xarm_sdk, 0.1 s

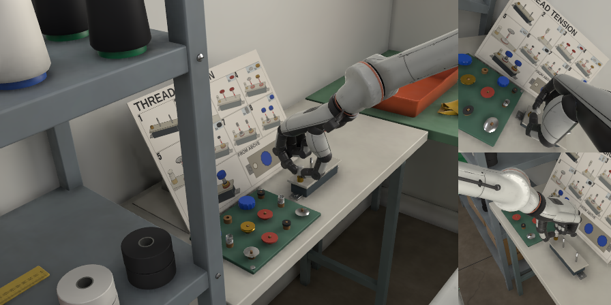R 541 28 50, 4 0 -100, 100 4 4, 1, tips 25 49 155, 26 79 157, 9 64 91, -14 61 81, -31 59 74. Base. Camera -41 831 656, 62 -62 -48, -72 -69 -5
arm.set_servo_cartesian([540.7, 28.1, 50.4, 177.4, 0.0, 92.2])
arm.set_gripper_position(5)
arm.move_thumb(24.8, 49.4, 154.9)
arm.move_index(26.0, 79.1, 156.8)
arm.move_middle(9.3, 63.8, 91.0)
arm.move_ring(-14.3, 60.6, 81.1)
arm.move_little(-31.2, 58.8, 73.5)
base.move(0.0, 0.0, 0.0)

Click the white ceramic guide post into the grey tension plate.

arm.set_servo_cartesian([541.3, 28.1, 48.9, 177.4, 0.0, 92.2])
arm.set_gripper_position(3)
arm.move_thumb(25.8, 55.9, 152.3)
arm.move_index(26.9, 73.7, 153.8)
arm.move_middle(9.3, 63.8, 90.0)
arm.move_ring(-14.3, 61.1, 80.1)
arm.move_little(-30.8, 59.1, 73.1)
base.move(0.2, -0.1, 0.0)
